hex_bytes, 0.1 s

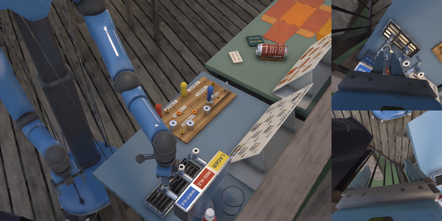R -425 1192 637, 0 100 0, 84 0 54, 94. L -35 1074 597, 0 100 0, 20 0 98, 20. Base. Camera 1341, -3 76 65, 100 4 0

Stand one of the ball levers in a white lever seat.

800800800800800800000800800800800800800C28800800800
